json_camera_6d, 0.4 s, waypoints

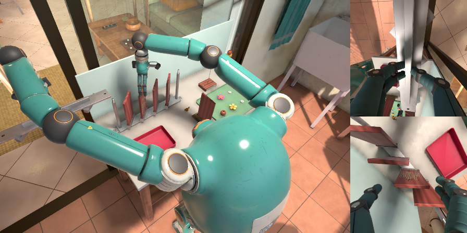R -155 -161 1019, -4 65 76, -1 76 -65, 113, tips 0 -66 145, 12 65 147, -12 65 147. L -470 -31 803, 13 64 75, -57 -57 59, 6, tips 0 11 145, 12 -12 146, -12 -12 147. Base. Camera 1746, 5 -64 -77
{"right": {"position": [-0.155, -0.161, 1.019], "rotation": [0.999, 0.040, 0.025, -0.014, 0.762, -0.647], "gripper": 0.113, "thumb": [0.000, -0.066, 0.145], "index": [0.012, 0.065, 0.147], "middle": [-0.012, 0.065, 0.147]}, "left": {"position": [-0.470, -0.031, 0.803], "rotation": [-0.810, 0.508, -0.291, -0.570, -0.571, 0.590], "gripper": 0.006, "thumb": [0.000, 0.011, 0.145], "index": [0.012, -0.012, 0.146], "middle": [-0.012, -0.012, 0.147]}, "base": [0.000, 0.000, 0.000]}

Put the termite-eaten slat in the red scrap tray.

{"right": {"position": [-0.162, -0.156, 1.017], "rotation": [0.999, 0.042, 0.026, -0.015, 0.761, -0.648], "gripper": 0.114, "thumb": [0.000, -0.066, 0.145], "index": [0.012, 0.065, 0.146], "middle": [-0.012, 0.065, 0.146]}, "left": {"position": [-0.470, -0.031, 0.802], "rotation": [-0.810, 0.508, -0.291, -0.570, -0.570, 0.591], "gripper": 0.000, "thumb": [0.000, -0.020, 0.125], "index": [0.012, 0.012, 0.133], "middle": [-0.012, 0.017, 0.131]}, "base": [0.000, 0.000, 0.000]}
